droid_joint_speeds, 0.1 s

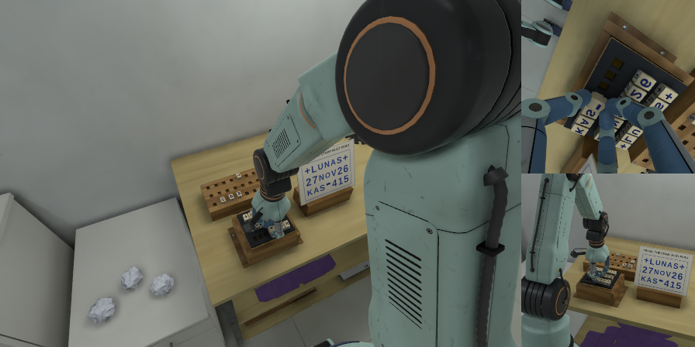R joints 0 14 127 1 28 -1, 376 5 106, 6 1 -100, 100 1 6, 12, tips 0 -30 146, 5 2 146, -6 2 147. Torso joints 275. Base. Camera 45 177 705, 63 -28 -73, -41 -91 0

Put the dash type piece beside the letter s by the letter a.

[-0.01, -0.02, 0.05, 0.00, -0.03, 0.01, 0.94, 0.000, 0.000, 0.000, 0.000, 0.000, 0.000, 0.000, 0.000, 0.000, -0.001, 0.000, 0.000, 0.00]
